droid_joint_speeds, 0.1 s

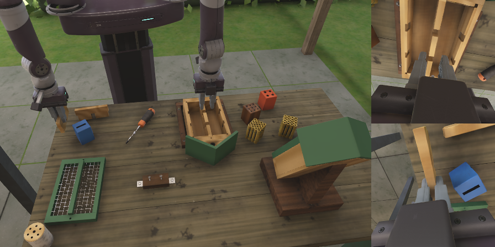R joints 27 19 82 79 34 0 127, 274 -298 86, 1 -1 -100, 12 99 -1, 12. L joints 4 42 34 96 0 8 -14, 398 212 128, -1 0 -100, -17 -99 0, 26. Torso joints 871. Base. Camera 1063 -70 763, -67 20 -71, 29 96 0

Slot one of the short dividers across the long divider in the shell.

[0.00, -0.21, -0.75, 0.97, 0.06, 0.00, -0.06, 0.93, 0.00, 0.00, 0.00, 0.00, 0.00, 0.00, 0.00, 0.72, 0.000, 0.000, 0.000, 0.00]
